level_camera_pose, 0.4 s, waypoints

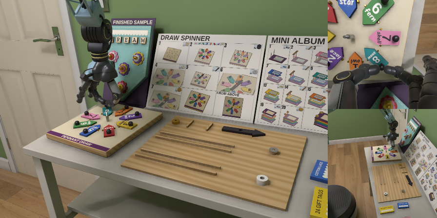R -258 446 1105, -5 100 4, -83 -7 55, 8, tips 0 -18 158, 30 110 167, 0 13 160, -30 111 167. Camera 495, -3 40 92, 100 8 0
R436611526495600504417493555008t500500500i500500500m500500500r500500500

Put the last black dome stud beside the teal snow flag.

R435613526495600504417493555000t500503499m500497498r500501500
